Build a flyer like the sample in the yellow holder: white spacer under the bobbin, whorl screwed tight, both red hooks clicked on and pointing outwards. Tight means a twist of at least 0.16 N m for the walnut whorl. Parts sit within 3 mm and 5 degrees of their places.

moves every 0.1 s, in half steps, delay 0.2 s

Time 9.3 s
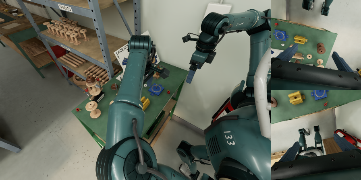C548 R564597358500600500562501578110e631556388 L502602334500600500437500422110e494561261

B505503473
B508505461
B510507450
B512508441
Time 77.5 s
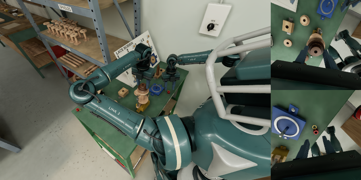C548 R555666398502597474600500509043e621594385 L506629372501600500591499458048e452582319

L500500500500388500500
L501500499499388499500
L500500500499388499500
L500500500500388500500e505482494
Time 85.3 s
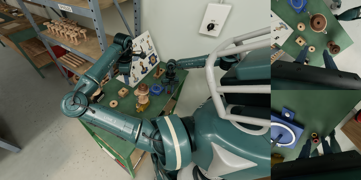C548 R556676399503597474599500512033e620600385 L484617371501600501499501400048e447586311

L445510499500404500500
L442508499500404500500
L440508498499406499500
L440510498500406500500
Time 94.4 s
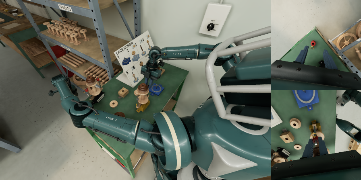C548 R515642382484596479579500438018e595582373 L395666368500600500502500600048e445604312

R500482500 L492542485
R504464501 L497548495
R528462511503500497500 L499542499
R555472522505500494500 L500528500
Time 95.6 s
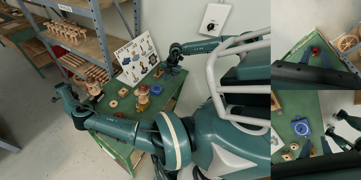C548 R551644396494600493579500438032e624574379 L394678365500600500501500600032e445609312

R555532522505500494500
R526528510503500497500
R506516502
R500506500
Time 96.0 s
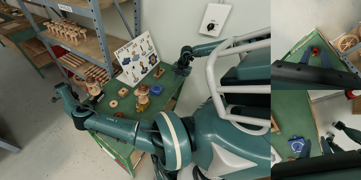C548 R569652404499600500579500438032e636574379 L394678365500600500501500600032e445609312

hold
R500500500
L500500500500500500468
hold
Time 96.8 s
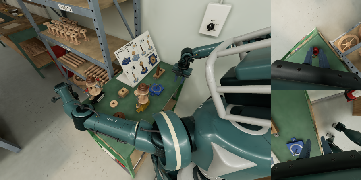C548 R570654404500600500579500438032e636575379 L394678365500600500501500600018e445609312

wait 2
L500480500
L503456500500502500500
L513422504500508500500
L520396507500512500500
L527380508500516500500
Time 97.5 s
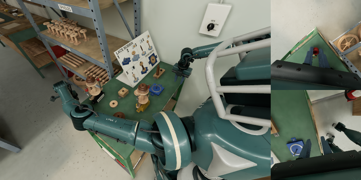C548 R570654404500600500579500438032e636575379 L394673365500600500501500600018e445607311

L532376510500520500500
L543382512499526499500e504456493
L560392516499536499500e504458496
L585416522500550500500
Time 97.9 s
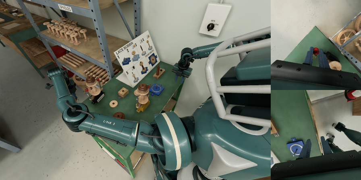C548 R570654404500600500579500438032e636575379 L399649367500600500513500599018e444598306

L603442525500562500500
L618468524499572499500
L627486520499576499500
L630498511500578500500
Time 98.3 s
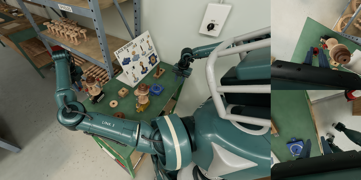C548 R570654404500600500579500438032e636575379 L416630371499600500546500589018e444592303

L631504504500578497500
L630508495500580497500e500496497
L630510487500580497500e501492499
L629510478499578499500
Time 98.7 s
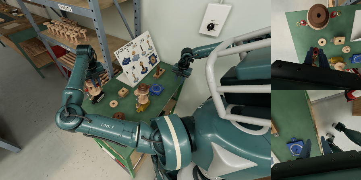C548 R570654404500600500579500438032e636575379 L444628374499600500587501549018e444593301

L629510473499578499500
L626508467500578497500
L622508462500576497500
L612508461499568499500
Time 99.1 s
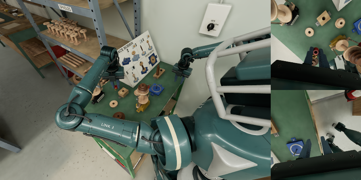C548 R570654404500600500579500438032e636575379 L471630370499600500600501493018e444591302

L594510466499556499500
L562518478497536497500e505488515
L531524490498518496500e503494505
L511516497e500506503
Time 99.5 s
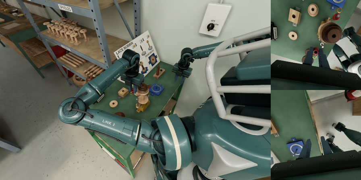C548 R570654404500600500579500438032e636575379 L494631362499600501584502446018e445590307

Le499508501
hold
hold
L499506501500502500500
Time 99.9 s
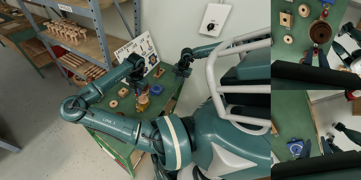C548 R570654404500600500579500438032e636575379 L498634361500600500580500440018e446590308

L499512501
L499516501500502500500
L501516501
L500514500
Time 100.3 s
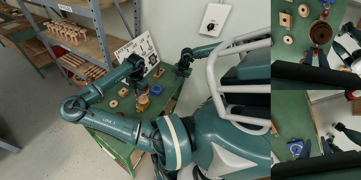C548 R570654404500600500579500438032e636575379 L498636361500600500579500439018e445590308

L500514500
hold
hold
hold
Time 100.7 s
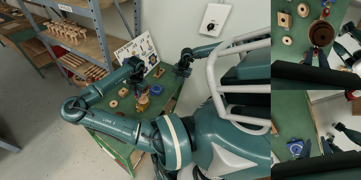C548 R570654404500600500579500438032e636575379 L498639361500600500579500439018e445591308

L500508500
L500518500
L500522500
L500520500
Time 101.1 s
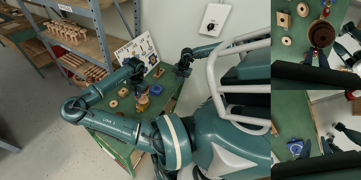C548 R570654404500600500579500438032e636575379 L498640361500600500579500439018e445592308

L500518500
L500516500
L500520500
L500524500
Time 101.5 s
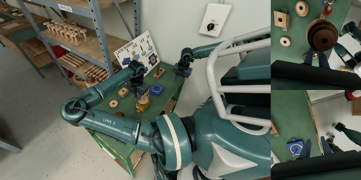C548 R570654404500600500579500438032e636575379 L498644361500600500579500439018e445593308

hold
hold
L499514501
L500506500
L500498500
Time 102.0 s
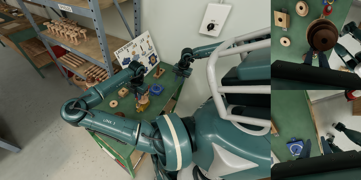C548 R570654404500600500579500438032e636575379 L498644361500600501579501439018e445593308

L500490500
hold
hold
hold
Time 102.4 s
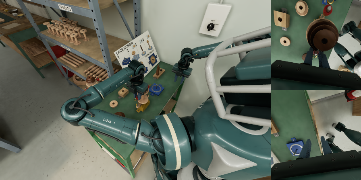C548 R570654404500600500579500438032e636575379 L498643361500600500579500439018e445593308

L500500500
L500502500
L500504500
L501504501
L501504501
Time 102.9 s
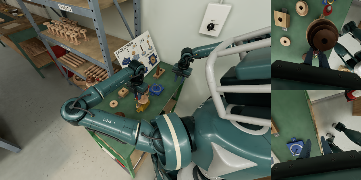C548 R570654404500600500579500438032e636575379 L498643361500600500579500439018e445593308

hold
hold
L500502500500500500514
hold
hold
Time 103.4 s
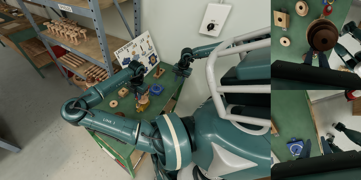C548 R570654404500600500579500438032e636575379 L498644361500600500579500439018e445593308

L500500500
L500490500
L500476500e501484496
L499456499
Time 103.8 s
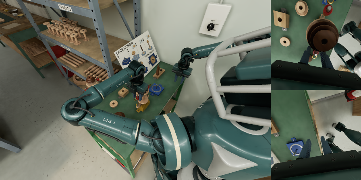C548 R570654404500600500579500438032e636575379 L498644361500600500579500439032e445593308

L496436496
L491418489
L480404480
L477404474
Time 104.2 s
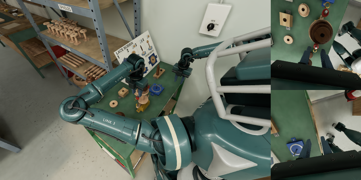C548 R570654404500600500579500438032e636575379 L497633360500600500579500439032e446590307

L477416477
L483436483
L489458488
L493478493
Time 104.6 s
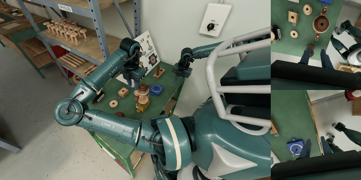C548 R570654404500600500579500438032e636575379 L493613356500600500579500439032e446586304

hold
hold
hold
hold
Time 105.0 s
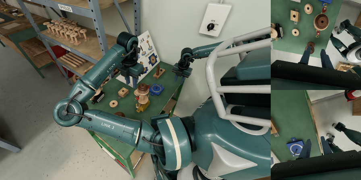C548 R570654404500600500579500438032e636575379 L492609354500600500579500439032e446584303

hold
hold
hold
hold
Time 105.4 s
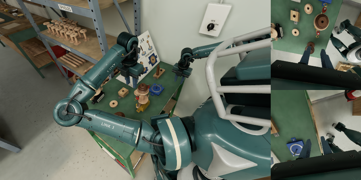C548 R570654404500600500579500438032e636575379 L492609354500600500579500439032e446584303

hold
hold
hold
hold
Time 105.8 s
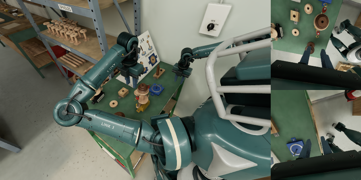C548 R570654404500600500579500438032e636575379 L492609355500600500579500439032e446584303

done
